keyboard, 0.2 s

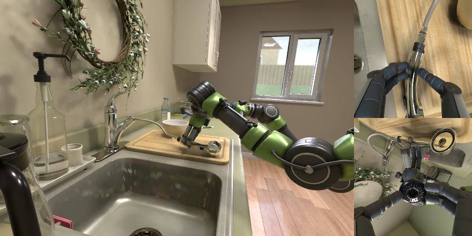R 188 118 750, -85 14 -50, 51 45 -74, 39, tips 0 -28 128, 12 29 131, -12 29 131. L 63 235 724, -25 93 26, 53 -9 84, 20, tips 0 19 144, 12 -18 146, -12 -19 147. Camera 468, 1 18 98, 100 -4 0

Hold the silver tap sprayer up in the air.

R> x15 L> r14 s1 i2 j6 x15
